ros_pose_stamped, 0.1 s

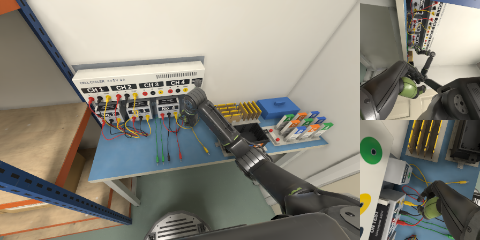R 565 -84 95, 46 61 -65, -7 -70 -71, 0, tips 7 38 122, 16 61 126, 6 45 64, -10 41 57, -22 41 52. L 70 213 48, -6 -75 66, -96 22 15, 10, tips 15 -34 125, 21 -59 126, 4 -59 126, -13 -60 122, -28 -62 109. Base. Head -9 49. Camera 97 -11 611, 65 -10 -75, -15 -99 0
right_pose: {position: {x: 0.5653, y: -0.0842, z: 0.0946}, orientation: {x: -0.900, y: 0.123, z: -0.204, w: 0.366}}
right_gripper: {position: 0.0000}
right_thumb: {thumb_x: 0.0072, thumb_y: 0.0377, thumb_z: 0.1223}
right_index: {index_x: 0.0158, index_y: 0.0606, index_z: 0.1256}
right_middle: {middle_x: 0.0064, middle_y: 0.0445, middle_z: 0.0636}
right_ring: {ring_x: -0.0105, ring_y: 0.0413, ring_z: 0.0570}
right_little: {little_x: -0.0221, little_y: 0.0411, little_z: 0.0515}
left_pose: {position: {x: 0.0701, y: 0.2128, z: 0.0476}, orientation: {x: 0.307, y: -0.271, z: 0.546, w: 0.731}}
left_gripper: {position: 0.0100}
left_thumb: {thumb_x: 0.0151, thumb_y: -0.0341, thumb_z: 0.1246}
left_index: {index_x: 0.0210, index_y: -0.0589, index_z: 0.1256}
left_middle: {middle_x: 0.0041, middle_y: -0.0593, middle_z: 0.1256}
left_ring: {ring_x: -0.0125, ring_y: -0.0603, ring_z: 0.1218}
left_little: {little_x: -0.0276, little_y: -0.0618, little_z: 0.1094}
base: {forward: 0.0000, left: 0.0000, turn_left: 0.000}
head: {pan: -0.149, tilt: 0.849}

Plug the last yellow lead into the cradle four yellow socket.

right_pose: {position: {x: 0.5502, y: -0.0815, z: 0.0945}, orientation: {x: -0.939, y: -0.046, z: -0.137, w: 0.310}}
right_gripper: {position: 0.0034}
right_thumb: {thumb_x: 0.0138, thumb_y: 0.0338, thumb_z: 0.1243}
right_index: {index_x: 0.0158, index_y: 0.0606, index_z: 0.1255}
right_middle: {middle_x: 0.0064, middle_y: 0.0442, middle_z: 0.0692}
right_ring: {ring_x: -0.0105, ring_y: 0.0413, ring_z: 0.0616}
right_little: {little_x: -0.0215, little_y: 0.0401, little_z: 0.0555}
left_pose: {position: {x: 0.0705, y: 0.2126, z: 0.0474}, orientation: {x: 0.308, y: -0.271, z: 0.546, w: 0.731}}
left_gripper: {position: 0.0098}
left_thumb: {thumb_x: 0.0152, thumb_y: -0.0342, thumb_z: 0.1246}
left_middle: {middle_x: 0.0041, middle_y: -0.0593, middle_z: 0.1257}
left_ring: {ring_x: -0.0125, ring_y: -0.0602, ring_z: 0.1219}
left_little: {little_x: -0.0275, little_y: -0.0614, little_z: 0.1094}
base: {forward: 0.0001, left: 0.0000, turn_left: 0.000}
